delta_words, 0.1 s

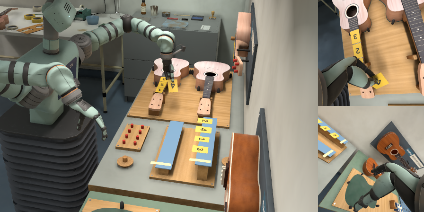R -203 647 983, 0 100 0, 90 0 -44, 81, tips 13 -10 103, 18 89 104, 3 90 105. L 78 788 1666, 29 72 -63, 30 -69 -66, 0, tips 13 -32 104, 15 -42 105, 5 -37 59. Base. Camera 934, 1 49 87, 100 -2 0

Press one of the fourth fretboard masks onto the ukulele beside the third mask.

R right 0 L left 7 away 52 tipaway 2 cw 7 open 1t500497499i500503499m500500500 B500500500
